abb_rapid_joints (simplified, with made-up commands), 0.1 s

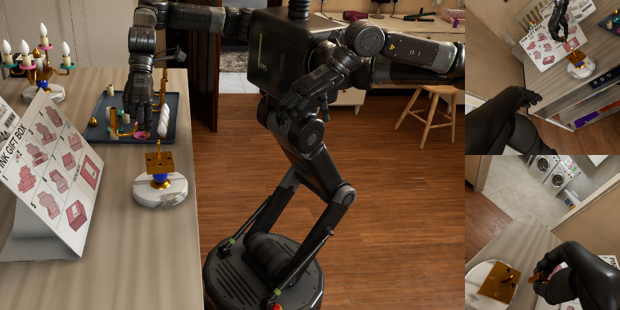R joints 99 23 -94 88 93 -53 2, 511 32 1085, 6 -3 -100, 44 90 0, 7, tips 15 35 124, 24 57 126, 6 56 125, -10 43 56, -22 42 51. L joints 68 121 -38 140 117 -64 9, 236 342 1183, 0 0 -100, -94 34 -1, 96, tips 15 12 123, 21 -106 124, 4 -106 125, -13 -107 122, -28 -104 102. Torso joints 355. Base. Camera 906 1029 1652, -48 -70 -52, -84 54 5
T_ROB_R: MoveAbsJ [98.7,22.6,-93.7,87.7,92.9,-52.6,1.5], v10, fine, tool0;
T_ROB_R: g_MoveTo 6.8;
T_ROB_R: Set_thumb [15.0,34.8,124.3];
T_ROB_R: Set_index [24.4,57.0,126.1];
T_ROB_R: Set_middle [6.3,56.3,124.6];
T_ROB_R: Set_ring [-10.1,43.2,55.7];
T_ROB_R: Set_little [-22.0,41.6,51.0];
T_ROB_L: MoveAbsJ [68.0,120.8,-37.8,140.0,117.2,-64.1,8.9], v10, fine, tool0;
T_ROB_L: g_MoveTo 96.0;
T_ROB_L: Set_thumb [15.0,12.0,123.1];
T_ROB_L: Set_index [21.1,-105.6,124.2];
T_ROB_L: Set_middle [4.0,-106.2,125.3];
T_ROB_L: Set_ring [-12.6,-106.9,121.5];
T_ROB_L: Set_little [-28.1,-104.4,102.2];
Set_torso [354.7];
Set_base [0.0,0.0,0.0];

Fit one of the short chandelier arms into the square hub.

T_ROB_R: MoveAbsJ [95.2,22.6,-95.1,88.6,89.3,-49.5,2.5], v300, fine, tool0;
T_ROB_R: g_MoveTo 0.0;
T_ROB_R: Set_thumb [19.2,55.8,116.3];
T_ROB_R: Set_index [20.9,43.6,121.1];
T_ROB_R: Set_middle [5.5,47.9,120.4];
T_ROB_R: Set_ring [-10.2,43.5,55.6];
T_ROB_R: Set_little [-21.6,41.7,50.9];
T_ROB_L: MoveAbsJ [68.0,120.8,-37.8,139.9,117.3,-64.2,8.8], v10, fine, tool0;
Set_base [0.0,-0.1,0.0];
